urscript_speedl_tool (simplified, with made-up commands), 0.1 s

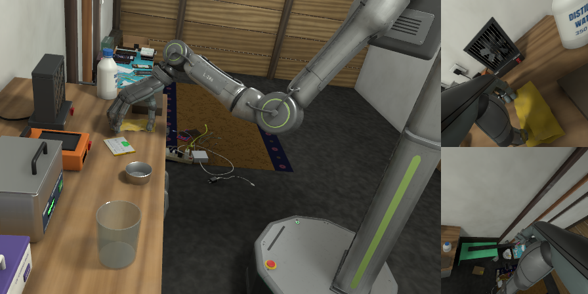R 52 -360 1466, 0 100 0, -87 0 50, 114, tips 18 -13 147, 25 124 148, 5 125 149, -15 125 145, -33 123 122. L -167 546 1002, 3 99 -10, 96 0 27, 74, tips 17 -10 148, 25 -102 149, 5 -102 149, -15 -102 145, -33 -104 130. Camera 1365, 8 50 86, 99 -17 0

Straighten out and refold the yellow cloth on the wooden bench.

right: speedl(in_tool([0.000, 0.000, 0.000, 0.00, 0.00, 0.00]), a=5)
right: rq_move(0)
right: set_thumb([0.000, 0.000, 0.000])
right: set_index([0.000, 0.000, 0.000])
right: set_middle([0.000, 0.000, 0.000])
right: set_ring([0.000, 0.000, 0.000])
right: set_little([0.000, 0.000, 0.000])
left: speedl(in_tool([-0.003, 0.009, 0.011, 0.00, 0.00, 0.00]), a=5)
left: rq_move(90)
left: set_thumb([0.000, 0.000, 0.000])
left: set_index([0.000, 0.000, 0.000])
left: set_middle([0.000, 0.000, 0.000])
left: set_ring([0.000, 0.000, 0.000])
left: set_little([0.000, 0.000, 0.000])
